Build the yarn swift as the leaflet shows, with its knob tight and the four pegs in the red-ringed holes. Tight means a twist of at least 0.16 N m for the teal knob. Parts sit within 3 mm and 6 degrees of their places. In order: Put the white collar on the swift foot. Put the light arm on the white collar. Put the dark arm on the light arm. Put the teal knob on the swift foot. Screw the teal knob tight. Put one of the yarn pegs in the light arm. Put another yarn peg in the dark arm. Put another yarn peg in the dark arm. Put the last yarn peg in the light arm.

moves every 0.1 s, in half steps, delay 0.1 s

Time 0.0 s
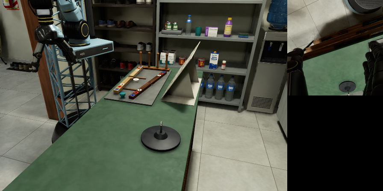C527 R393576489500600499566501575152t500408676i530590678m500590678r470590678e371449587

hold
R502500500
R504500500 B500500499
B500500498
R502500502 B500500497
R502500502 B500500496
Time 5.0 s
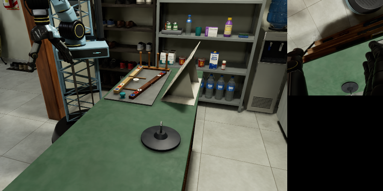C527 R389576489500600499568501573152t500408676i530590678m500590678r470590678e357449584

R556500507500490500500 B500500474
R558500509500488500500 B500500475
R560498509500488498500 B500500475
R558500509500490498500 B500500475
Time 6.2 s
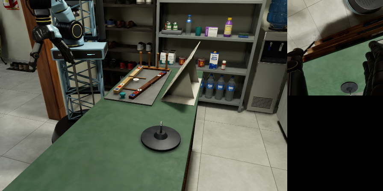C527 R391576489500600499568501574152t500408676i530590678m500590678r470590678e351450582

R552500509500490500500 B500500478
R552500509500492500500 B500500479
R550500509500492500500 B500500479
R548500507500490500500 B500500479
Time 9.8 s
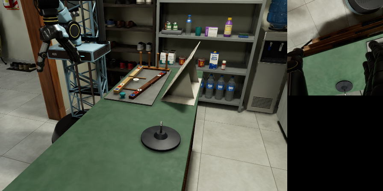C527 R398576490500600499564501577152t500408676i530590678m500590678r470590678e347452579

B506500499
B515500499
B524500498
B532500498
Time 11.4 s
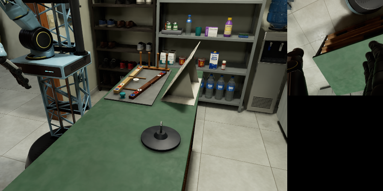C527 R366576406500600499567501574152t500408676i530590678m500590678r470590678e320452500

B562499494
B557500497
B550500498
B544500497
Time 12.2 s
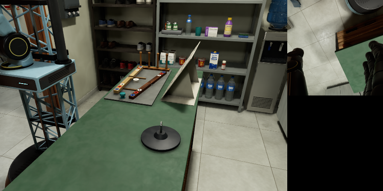C527 R352576373500600499569500573152t500408676i530590678m500590678r470590678e306452465

B504500501
B500500505
B499500511
B500500517
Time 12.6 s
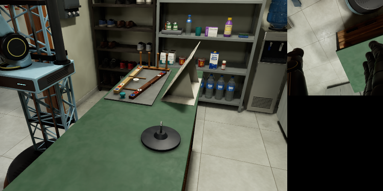C527 R354576373500600499568501574152t500408676i530590678m500590678r470590678e307452463

B500500523
R502500500 B499500528
B499500534
B500500539
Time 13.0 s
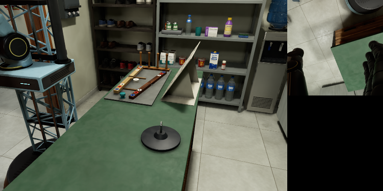C527 R367576375500600499561501579152t500408676i530590678m500590678r470590678e313452461

B500500545
B500500550
B500500554
R502500500 B500500558
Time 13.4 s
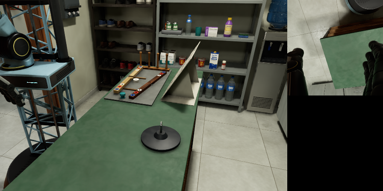C527 R390576381500600499549501587152t500408676i530590678m500590678r470590678e323452459

B500500562
B500500567
B500500570
B500500573
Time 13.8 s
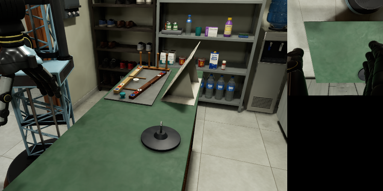C527 R422576397500600499529501596152t500408676i530590678m500590678r470590678e338452458

R500498502 B500500575
B500500578
B500500579
B500500581
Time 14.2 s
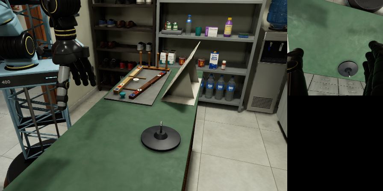C527 R451576421500600499506501600152t500408676i530590678m500590678r470590678e355452461

B500500582
B500500582
R500500500 B500500582
B500500582
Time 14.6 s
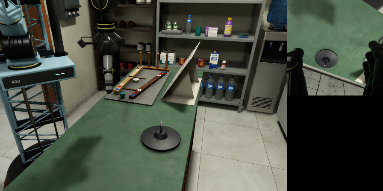C527 R474576452501600499482501598152t500408676i530590678m500590678r470590678e371452468

B500500581
B500500580
B500500578
B500500576
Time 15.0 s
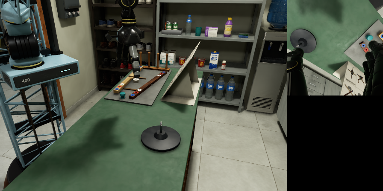C527 R488576483501600500462501592152t500408676i530590678m500590678r470590678e386452478

B500500574
B500500571
B500500567
B500500563
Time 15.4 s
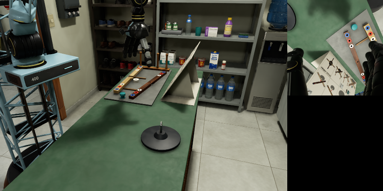C527 R495576520501600500441501581152t500408676i530590678m500590678r470590678e396452490

B500500559
B500500555
R500500498 B500500551
B500500546
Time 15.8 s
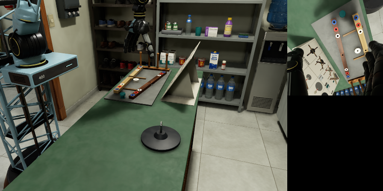C527 R495576543501600500430501572152t500408676i530590678m500590678r470590678e402452501

B500500541
B500500535
B500500530
R500500498 B500500524
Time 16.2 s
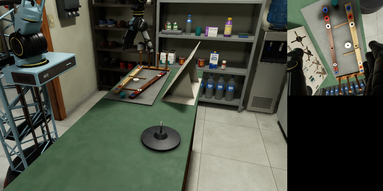C527 R493576561501600500423501563152t500408676i530590678m500590678r470590678e405452508

B500500518
R500500496 B500500512
B500500506
hold
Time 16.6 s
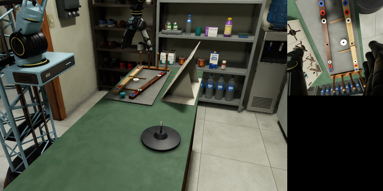C527 R492576566501600500420501560152t500408676i530590678m500590678r470590678e406452511

hold
R500502502500502500500t500502500i500498500m500498500r500498500
R500506502500506500500t500505500i500495500m500495500r500495500
R498514506500514500500t500508500i500492500m500492500r500492500
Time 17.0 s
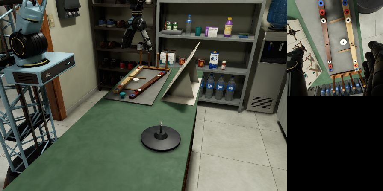C527 R492577567501600500422501563151t500412676i530586679m500586679r470586679e406452511

R498520508500520500500t500510500i500491500m500491500r500491500
R497528512500526500500t500510499i500490499m500490499r500490499
R497532514500532500500t500508499i500490499m500490499r500490499
R497536516500536500500t500507500i500490500m500490500r500490500
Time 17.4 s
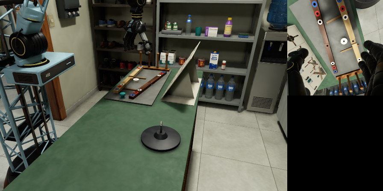C527 R491583569501600500438500578126t500423676i530572678m500572678r470572678e409453514

R495536518500538500500t500506500i500490500m500490500r500490500
R497538516500538500500t500507500i500489500m500489500r500489500
R497536516500538500500t500508500i500489500m500489500r500489500
R497536516500536500500t500508499i500489500m500489500r500489500
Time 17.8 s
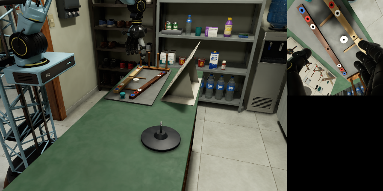C527 R491592573500600500462500593105t500431676i530559678m500559678r470559678e413455518

R495536518500536500500t500508499i500489500m500489500r500489500
R495538518500536498500t500509500i500495500m500495500r500495500
R495538516500538498500t500510500i500495500m500495500r500495500
R495538516500538500500t500511500
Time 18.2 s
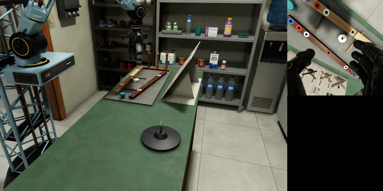C527 R490600577500600500490500599087t500441676i530551678m500551678r470551678e417457523

R497536514500538500500t500501500i500499500m500499500r500499500
R499536514500536500500t500506500i500494500m500494500r500494500
R497538514500536500500t500502500i500499500m500499500r500499500
R497538514500538500500t500505500
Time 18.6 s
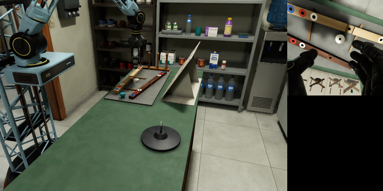C527 R489608580500600500518500598079t500446676i530548678m500548678r470548678e421460529

R495538514500538500500t500506500i500498500m500498500r500498500
R495536514500536498500t500502500i500501500m500501500r500501500
R497538512500536498500
R497534510500534500500
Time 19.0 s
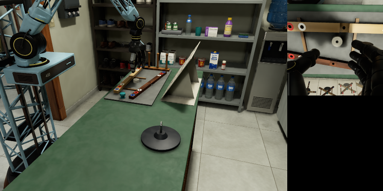C527 R489616583500600500544500590076t500449676i530548678m500548678r470548678e425462535

R498530506500530500500
R500524504500522500500
R498518502500514500500
R500510500500508500500
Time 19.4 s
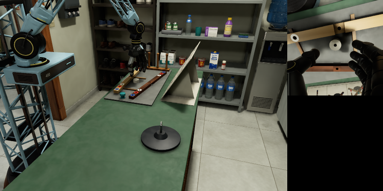C527 R489621584500600500556500583077t500449676i530549678m500549678r470549678e427465539

R500502500500504498500
R500500500
R498500500500500500500
hold
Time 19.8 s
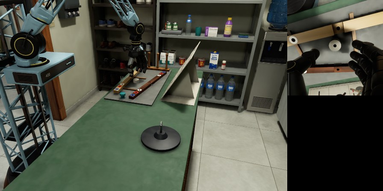C527 R489621583500600500558500581077t500449676i530549678m500549678r470549678e427465539

hold
R500506500
R500514500
R498530502
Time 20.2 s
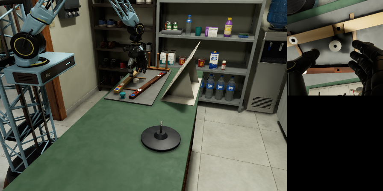C527 R489624584500600500558500581077t500449676i530549678m500549678r470549678e428465540

R498542502
R498548502
R498546500
R498534500
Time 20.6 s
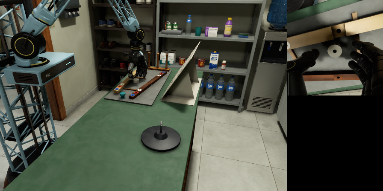C527 R488634584500600500558500581077t500449676i530549678m500549678r470549678e433470542

R498520502
R500508502
R498506500
R498506502i500503501
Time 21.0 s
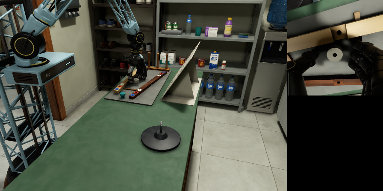C527 R488635584500600501558499581077t500449676i530547677m500549678r470549678e435471542

hold
Rt500502500i500499501m500498500r500498500
Rt500505500i500495501m500495500r500495500
Rt500509500i500492501m500491500r500491500
Rt500511500i500490500m500489500r500489500
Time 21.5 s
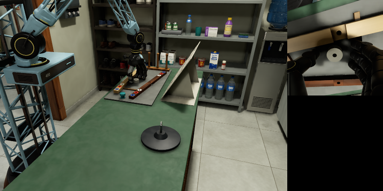C527 R488635584500600501558499581071t500451676i530543678m500546678r470546678e435472543

Rt500512500i500489500m500489500r500488500
R500500496t500512500i500489500m500489500r500488500
Rt500512500i500489500m500489500r500488500
Rt500511500i500495500m500494500r500488500
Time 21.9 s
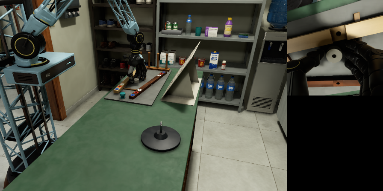C527 R488635584500600500558500582044t500465676i530530678m500532678r470534678e435472543

Rt500506500i500495500m500495500r500495500
Rt500501500m500499500r500495500
Rt500503499i500499500m500497500r500500499
Rt500505498i500499499m500496499r500499499
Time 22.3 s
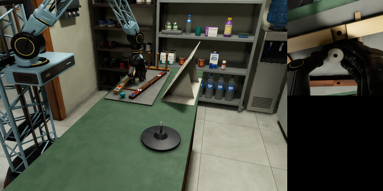C527 R488635584500600500558500582035t500471676i530525678m500529678r470526678e435472543

Rt500508497i500498499m500495498r500498499
hold
Ri500498500m500493499r500498500
hold
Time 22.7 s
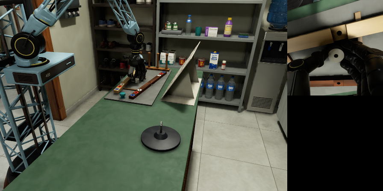C527 R488635584500600500558500582033t500473675i530523677m500530678r470525677e435472543

Rt500505499m500492499
R500500500i500499500m500492498r500499500
R500494502
R500482500
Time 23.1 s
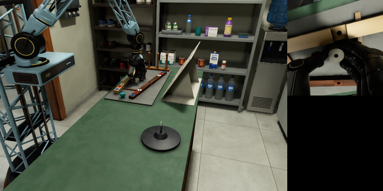C527 R488635584500600500558500581033t500473675i530522677m500529679r470524677e434471543

R503462490500502500500
R503446478500506500500
R508442454500510500500
R514446431500516500500
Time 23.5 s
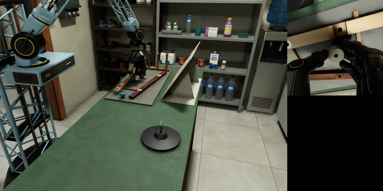C527 R489626581500600500560500580033t500473675i530521677m500529679r470523677e428466538

R519460409500522500500
R519472397500524500500
R520482393500524502500
R522488391500526502500
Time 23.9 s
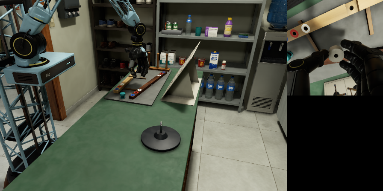C527 R493618558500600500574499568033t500473675i530521677m500529679r470523677e423461528

R522490391500526500500
R522490389500526500500
R522490389500526500500
R522490389498526500500
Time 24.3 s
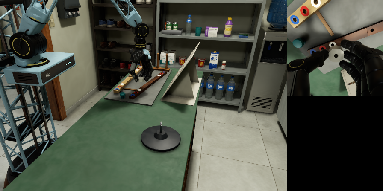C527 R497616534500600501585499552033t500473675i530521677m500529679r470523677e422461518

R522490391498526500500
R522490391500526500500
R522492389500526500500
R522490391498526500500
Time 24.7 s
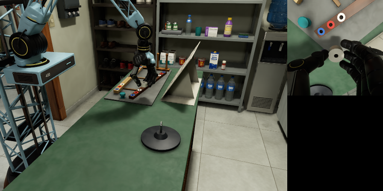C527 R501614513500600501593500537033t500473675i530521677m500529679r470523677e421462509

R522490393498524500500
R522490391500524500500
R522490389500526500500
R522490389498526500500
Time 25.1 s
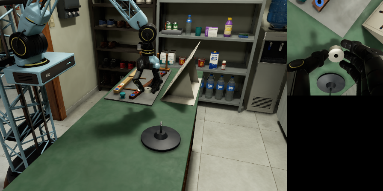C527 R506612490500600501598500519033t500473675i530521677m500529679r470523677e422464501

R522492393498526500500
R522492391500526500500
R522490389500526500500i500499500m500491498
R522490389498526498500e511526452
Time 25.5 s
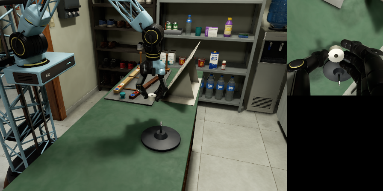C527 R511610463500600501600500497033t500473675i530521677m500529679r470523677e425469492

R522492391498526498500
R522496393500526500500
R521504401500524500500
R516512415498524500500
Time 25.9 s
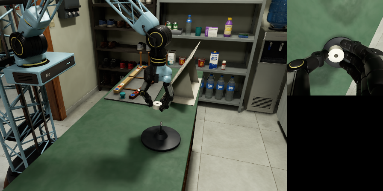C527 R515609443500600501598501480033t500473675i530521677m500529679r470523677e428477482

R511518442498520500500
R508520466498514498500
R503516484
R498508494
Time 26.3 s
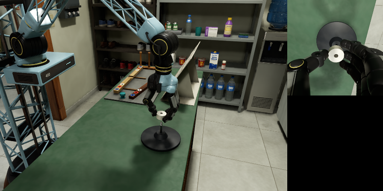C527 R517612431500600500595500467033t500473675i530521677m500529679r470523677e431482478

R500502500500502500500
hold
hold
hold
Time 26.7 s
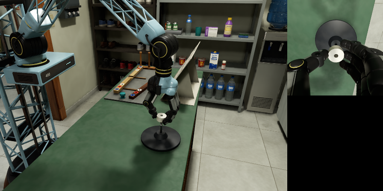C527 R517613431500600500594500466033t500473675i530520677m500529679r470523677e431482478

hold
R500500500
R502500502
hold
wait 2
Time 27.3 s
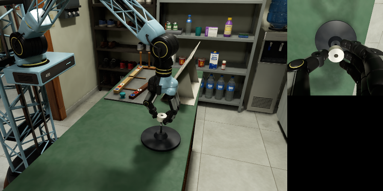C527 R517613431500600500594500466033t500473675i530520677m500529679r470523677e431482478

R498500498
R498502498498500498500
R496504496498500496500
R496504496498500494500
R498504494498500494500
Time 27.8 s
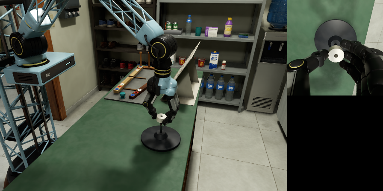C527 R516614430503600499594497466033t500473675i530520677m500529679r470523677e430481478

R498508498
R500510500
R500512500
R500510500
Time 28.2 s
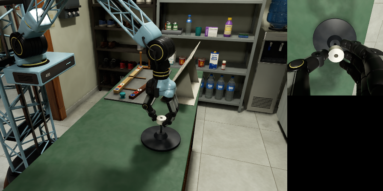C527 R516616430504600499594496467033t500473675i530520677m500529679r470523677e430481478

R500510500
R500510500
R500510500
R500510500
